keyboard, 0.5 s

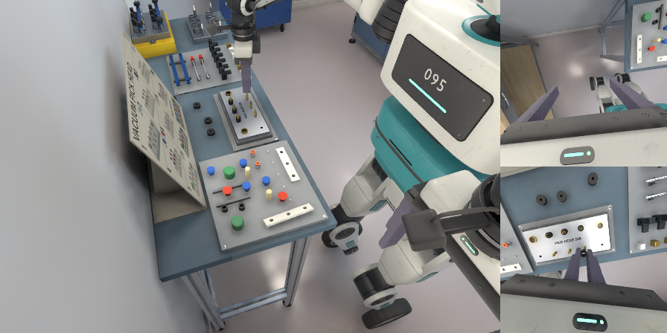R -33 581 791, 0 100 0, 5 0 100, 15. L 204 404 114, 0 100 0, -30 0 95, 128. Base. Camera 653, -3 78 62, 100 4 0

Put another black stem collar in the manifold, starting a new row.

R> a2 f5 w3 x6
